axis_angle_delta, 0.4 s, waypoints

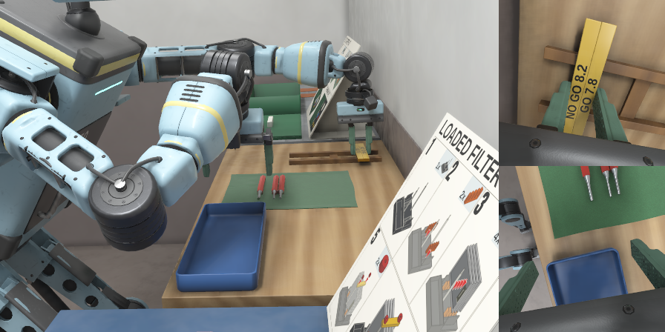R 449 -111 98, -1 35 -94, 100 0 -1, 110. L 712 289 24, 1 0 -100, -100 -2 -1, 27. Base. Camera 598 -1193 413, -11 96 -27, 99 10 -6

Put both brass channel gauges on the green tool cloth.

right position: 0.0 0.0 0.0
left position: -2.2 -2.8 3.2; rotation: -0.06 -0.94 0.35 0.2; gripper: 0.0
